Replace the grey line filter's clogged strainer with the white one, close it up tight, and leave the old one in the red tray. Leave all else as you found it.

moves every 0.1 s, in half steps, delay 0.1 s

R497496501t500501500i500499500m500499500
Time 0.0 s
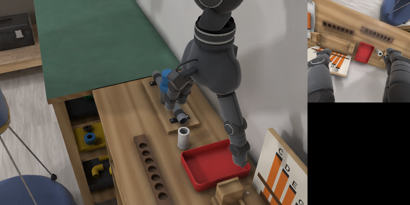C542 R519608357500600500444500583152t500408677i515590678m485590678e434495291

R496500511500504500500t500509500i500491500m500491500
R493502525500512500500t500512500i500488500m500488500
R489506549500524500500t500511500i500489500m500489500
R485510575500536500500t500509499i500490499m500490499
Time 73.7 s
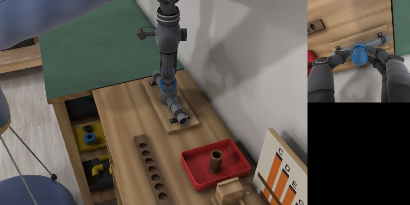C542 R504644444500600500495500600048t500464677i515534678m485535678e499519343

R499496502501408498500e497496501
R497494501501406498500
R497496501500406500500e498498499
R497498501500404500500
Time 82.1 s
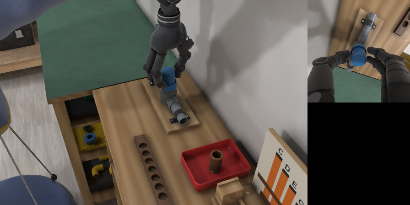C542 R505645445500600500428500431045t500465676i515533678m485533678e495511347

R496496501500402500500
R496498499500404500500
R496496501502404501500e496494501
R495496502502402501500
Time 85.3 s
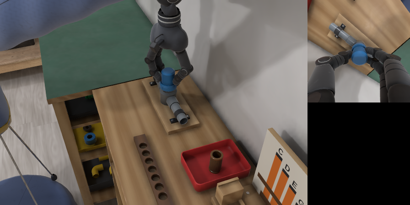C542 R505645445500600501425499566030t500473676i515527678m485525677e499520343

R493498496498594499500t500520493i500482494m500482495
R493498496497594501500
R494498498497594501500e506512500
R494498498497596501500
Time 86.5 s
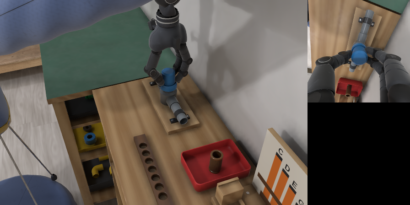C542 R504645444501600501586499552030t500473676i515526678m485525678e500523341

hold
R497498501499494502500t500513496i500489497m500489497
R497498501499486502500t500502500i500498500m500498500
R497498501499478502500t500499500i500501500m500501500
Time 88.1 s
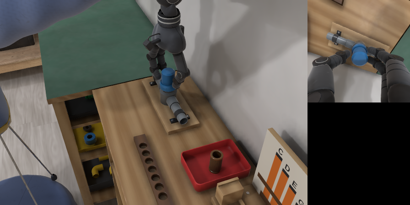C542 R505645444500600500432500573046t500465677i515534678m485533678e498517344

R498496499501404498500e498496499
R497496501500402500500
R497498503500402500500
R497498503500406500500e497496501
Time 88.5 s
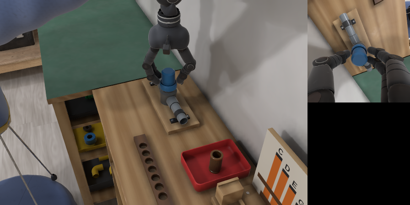C542 R505645445500600500400500508046t500465677i515534678m485533678e497515345

R497496501501406498500
R497496501501406498500
R497496501500404500500e498492499
R496498501500404500500
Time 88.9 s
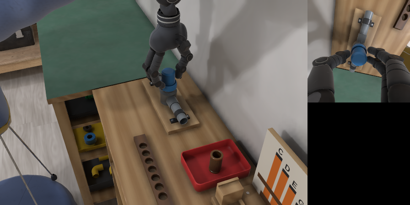C542 R504645445500600500419500441046t500465677i515534678m485533678e496512346

R497498501500402500500e499496502
R497496501500404500500
R497496501500404500500
R496496501503404499500e495496502
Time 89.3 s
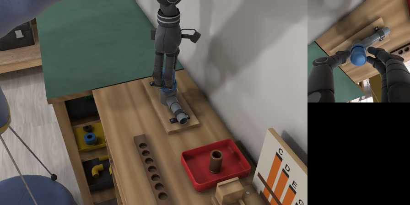C542 R504645445500600499480499402046t500465677i515534678m485533678e495510348

R496498501503402499500
R496498499500404500500
R496496499500404500500e496494505
R497496501500408500500
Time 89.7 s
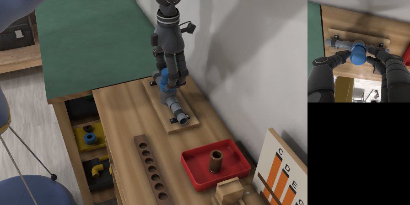C542 R504645445500600500551500414046t500465677i515534678m485533678e493507349

R497498501500430500500
R497496501500458500500t500505500i500495500m500495500
R496496499500488500500t500512500i500488500m500488500
R496498499500514500500t500512500i500488500m500488500
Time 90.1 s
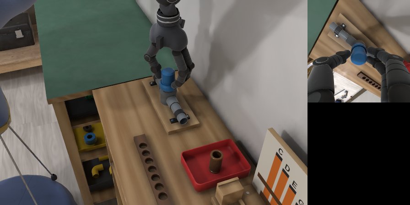C542 R504645445500600500583500445042t500467677i515532678m485531678e492504350

R497498501500536500500t500502499i500498499m500499499e508516490
R500498500500554500500t500509496i500495497m500498498e514528484
R500500500500574500500t500517493i500488495m500491496e519536481
R499498502500588500500t500522491i500486495m500487495
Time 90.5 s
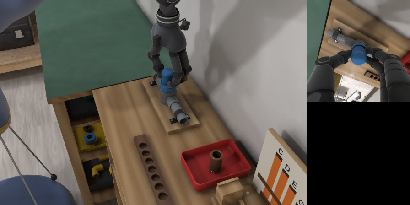C542 R504645445499600500562500422032t500471676i515526677m485525677e493507349

R500498500498594499500e510520491
R500498500498598499500t500524491i500484495m500485495
R500496500501596498500
R501496498501596498500e508520488
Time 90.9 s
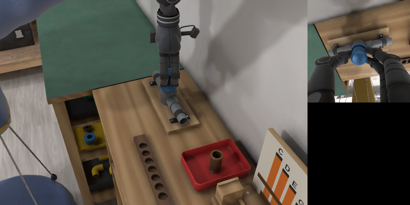C542 R504645445499600500497500400031t500472676i515526677m485524677e495511347

R501496498500596500500
R501498498500596500500
R501496496500596500500e506518489
R499496496498596499500
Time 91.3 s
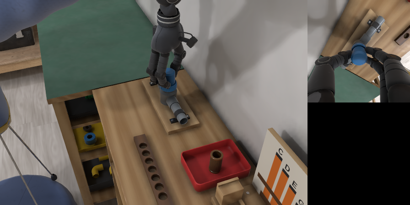C542 R504645445500600500433500426031t500472676i515526677m485525677e497513346

R499498496498596499500e508520488
R499498496499596497500
R498496493499596497500
R498498495498596499500e508518490
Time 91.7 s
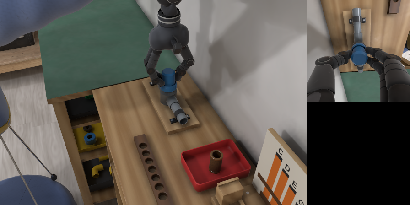C542 R505645445500600500401500489030t500473676i515526677m485525677e498516345

R498498495500596500500
R496498494498596499500
R496498494498596499500t500521492m500483495e504512493
R495498496498594499500
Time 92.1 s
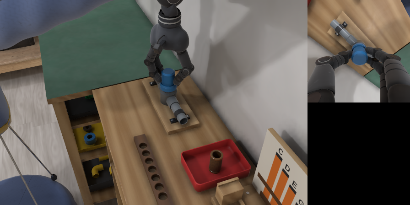C542 R505645445499600501418499557030t500473676i515526678m485525677e499519343

R493498496498596499500e506516496
R493498496496596499500e508514496
R492498497497596501500e507514498
R494498498497594501500e506512500
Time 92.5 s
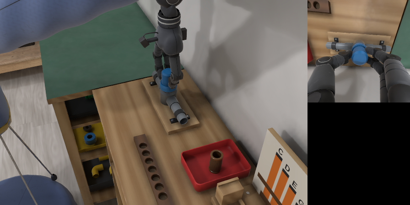C542 R505645445500600501476499597030t500473676i515527678m485525677e499521342

R494498498497594501500
R494498500497596501500e506512502
R494498500497596501500
R494498500497596501500e506510502
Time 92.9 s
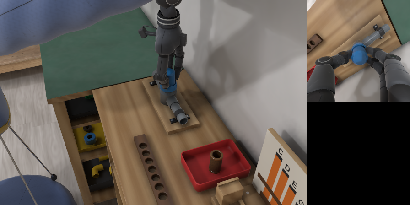C542 R504646444500600501545499589030t500473676i515527678m485525677e500523341

R496498501497580501500e502498507
R496498501497560501500
R496498501497536501500
hold
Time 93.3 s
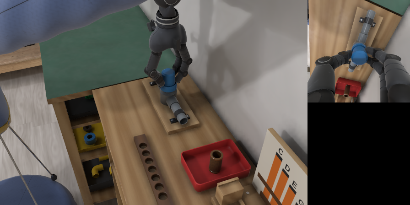C542 R504646444501600500585499553030t500473676i515527678m485525677e500523342

hold
R497498501499494502500t500519493i500484495m500484494
R497498501499488502500t500509497i500493498m500493498
R498498499499478502500t500499500i500501500m500501500
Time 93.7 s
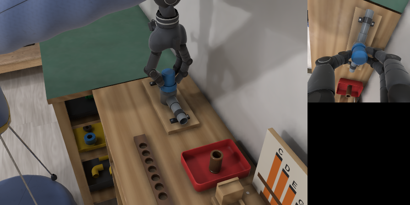C542 R504646444501600500584499554030t500473676i515527678m485525677e500523342

R498498499499466502500t500498500i500502500m500502500
R497496501499442502500t500497500i500503500m500503500
R498496499500420500500t500497500i500503500m500504500e497498501
R498496499500410500500t500495500i500504500m500506500
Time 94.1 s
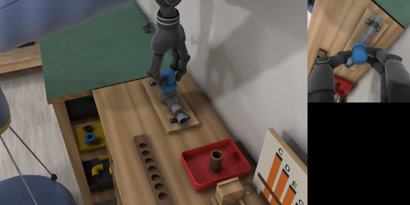C542 R504646444500600500561500579036t500470676i515530678m485528677e500521342

R498498499500406500500m500506500e499498502
R499496502501406498500m500504500
R497498501501406498500m500501501e499498502
R497498501500408500500
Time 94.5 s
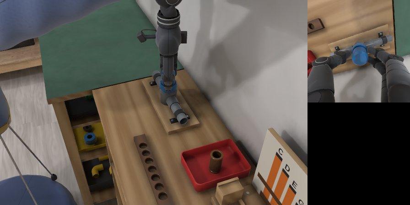C542 R504646444500600500495500600045t500466676i515533678m485534677e499519343

R499498502500408500500
R499496502501408498500e497496501
R497496501501404498500
R497496501500404500500e497496501
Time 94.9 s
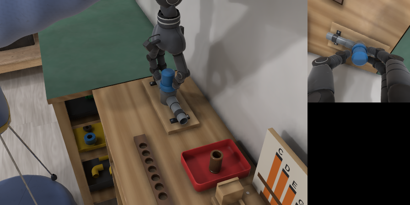C542 R505646444500600500432500573045t500465676i515533678m485533678e498517344

R497496501500404500500
R497498501500402500500e497494503
R497498501501404498500
R497496501501406498500e497494501
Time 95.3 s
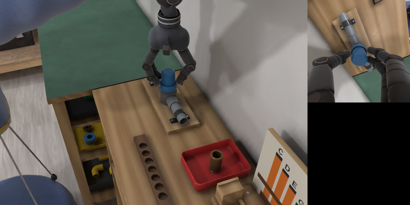C542 R505646445500600500400500508045t500465676i515533678m485533678e497515345

R497496501500406500500
R497498501500404500500e499494504
R497498501501404498500
R496496501501402498500e497496503
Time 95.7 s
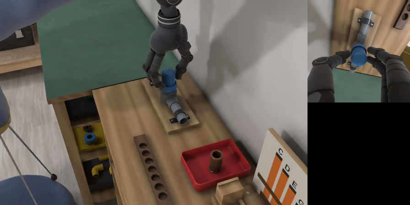C542 R505646445500600500420500440045t500465676i515533678m485533678e496512347

R495496502500404500500
R496496501500404500500
R497496501500404500500e496492501
R497496501500404500500
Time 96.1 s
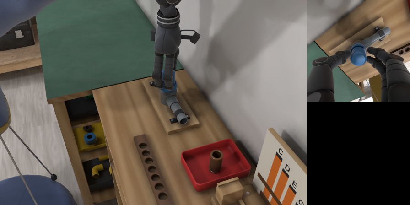C542 R504646445500600500480500402045t500465676i515533678m485533678e495509348

R497498501500404500500
R496498501502402501500e498494499
R496498499502402501500
R496496499501408498500
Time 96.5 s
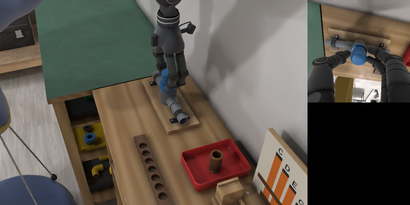C542 R504646445499600500551500414045t500465676i515533678m485533678e493507350

R497496501501432498500e497496501
R497496501500460500500t500504501i500495500m500494500
R498498499500488500500t500511501i500488500m500487500
R497498501500512500500t500511500i500488500
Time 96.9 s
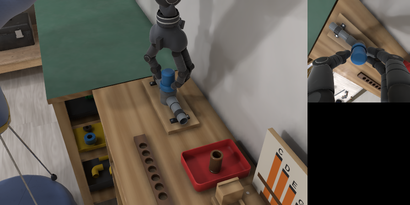C542 R504646445500600500583500444041t500467677i515531678m485531678e492504351

R497498501500536500500t500502499i500499499m500498499
R497498501500554500500t500509496i500495497m500496497e511524487
R498498499500574500500t500518493i500489495m500489495e517536481
R500498500500588500500t500521492i500485495m500485495
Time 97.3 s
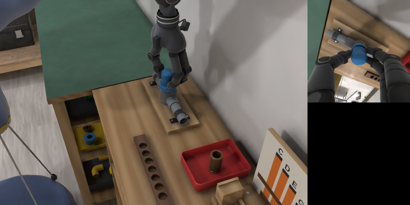C542 R504646445500600500562500422032t500471676i515526677m485525677e493506350

R500496500498594499500t500521492m500486495e511522491
R500496500498596499500t500523491i500484495m500484495
R500496500500594500500
R501496498500594500500
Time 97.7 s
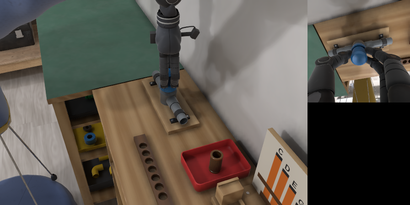C542 R504646445500600500497500400031t500472676i515525677m485525677e495511348

R501496498500596500500e508520488
R501496498501594498500
R499498497501596498500
R499498496498596499500e508518490
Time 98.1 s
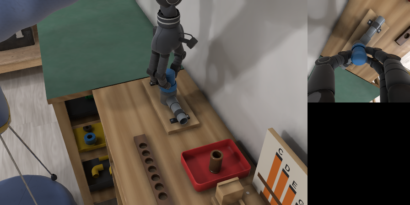C542 R504646445500600500432500426031t500472676i515525677m485525678e497513346

R499498496498594499500
R499498496498594499500
R498498495501596498500e506520489
R498496495499596497500
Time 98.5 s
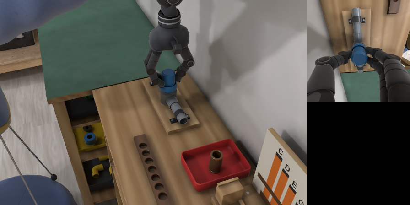C542 R505646445499600500401499489030t500472676i515526677m485525678e498515346

R498496495498596499500e507518492
R498498495498596499500
R496498494498594499500
R495498496498594499500t500521492i500483494m500482494e506512496
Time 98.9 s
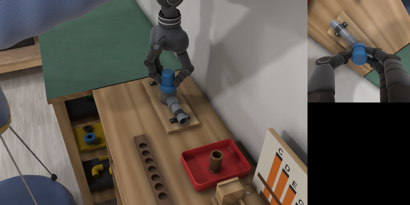C542 R505646445499600501413499550030t500473676i515526678m485525678e499519343

R495498496498594499500
R495498496496596499500e507514498
R495496496496596499500
R494498498498596499500
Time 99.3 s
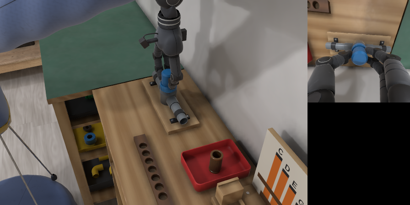C542 R505646445500600501476499597030t500473676i515526678m485526678e499521342

R494498498497594501500e507512498
R494498498497594501500
R496498499497594501500e506512502
R496498499497594501500
